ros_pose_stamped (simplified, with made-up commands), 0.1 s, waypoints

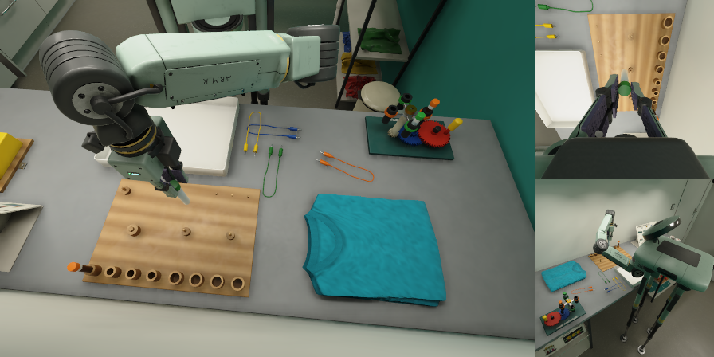R 651 -150 294, 1 0 -100, 95 -32 1, 19. Base. Camera 884 -15 720, -43 10 -90, 22 98 0
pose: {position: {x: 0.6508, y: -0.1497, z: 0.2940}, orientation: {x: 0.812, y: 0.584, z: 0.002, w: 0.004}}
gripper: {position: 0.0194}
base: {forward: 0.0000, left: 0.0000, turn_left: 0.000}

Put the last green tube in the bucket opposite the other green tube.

pose: {position: {x: 0.6298, y: -0.0846, z: 0.2940}, orientation: {x: 0.809, y: 0.588, z: 0.001, w: 0.001}}
gripper: {position: 0.0156}
base: {forward: 0.0000, left: -0.0005, turn_left: 0.000}
